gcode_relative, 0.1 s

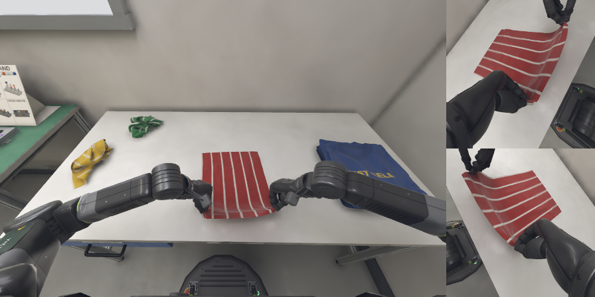R 300 -189 878, -30 -1 -95, 82 52 -26, 0, tips 18 45 124, 19 56 126, 5 51 126, -12 47 122, -28 49 109. L 297 66 874, -30 0 -95, -81 53 25, 0, tips 13 -37 125, 21 -50 125, 4 -48 126, -13 -47 122, -28 -49 109. Base. Head 0 47. Camera 77 -1 1426, 67 0 -74, 0 -100 0

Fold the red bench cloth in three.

T1 G91 G1 X6.3 Y0.6 Z4.0 A0.0 B1.0 C-0.5 S0.0
T2 G91 G1 X6.3 Y0.5 Z3.6 A0.3 B1.0 C0.5 S0.0
